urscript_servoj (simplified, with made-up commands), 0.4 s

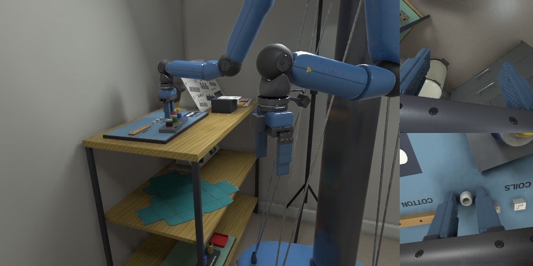R joints 43 19 76 0 -95 -7, 429 -538 895, 0 0 -100, 59 81 0, 27. L joints 0 -23 129 0 -106 0, 288 215 939, 0 0 -100, 0 100 0, 94. Torso joints 795. Base. Camera 578 749 1200, -21 -93 -30, -97 24 -5
right: servoj([0.7449, 0.3352, 1.3215, -0.0016, -1.6543, -0.1165])
right: rq_move(181)
left: servoj([-0.0017, -0.4024, 2.2532, 0.0000, -1.8509, 0.0017])
left: rq_move(0)
set_torso([0.795])
set_base([0.000, 0.000, 0.0000])

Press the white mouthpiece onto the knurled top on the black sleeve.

right: servoj([0.7445, 0.3353, 1.3179, -0.0016, -1.6511, -0.1161])
right: rq_move(254)
